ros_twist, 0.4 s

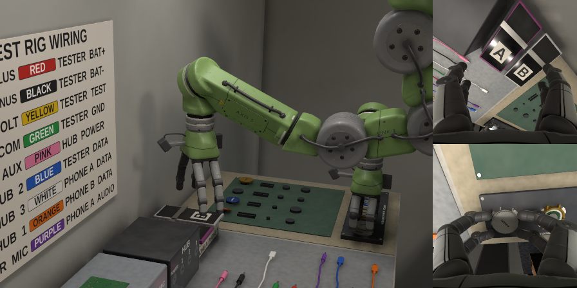R 197 37 824, -1 0 -100, 33 -95 0, 38, tips 19 -27 131, 18 27 130, -18 27 131, -18 -27 130. L 434 357 932, 1 0 -100, 88 -48 1, 126, tips 18 74 147, 18 -74 147, -18 -74 147, -18 74 147. Base. Camera -363 1279 1412, 61 -74 -29, -77 -64 2

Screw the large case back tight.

right_twist: {linear: {x: 0.001, y: 0.000, z: 0.001}, angular: {x: 0.02, y: 0.00, z: 1.66}}
right_gripper: {position: 0.038}
right_thumb: {thumb_x: 0.000, thumb_y: 0.000, thumb_z: 0.000}
right_index: {index_x: 0.000, index_y: 0.000, index_z: 0.000}
right_middle: {middle_x: 0.000, middle_y: 0.000, middle_z: 0.000}
right_ring: {ring_x: 0.000, ring_y: 0.000, ring_z: 0.000}
left_twist: {linear: {x: 0.000, y: 0.000, z: 0.000}, angular: {x: 0.00, y: 0.00, z: 0.00}}
left_gripper: {position: 0.126}
left_thumb: {thumb_x: 0.000, thumb_y: 0.000, thumb_z: 0.000}
left_index: {index_x: 0.000, index_y: 0.000, index_z: 0.000}
left_middle: {middle_x: 0.000, middle_y: 0.000, middle_z: 0.000}
left_ring: {ring_x: 0.000, ring_y: 0.000, ring_z: 0.000}
cmd_vel: {linear: {x: 0.000, y: 0.000}, angular: {z: 0.000}}
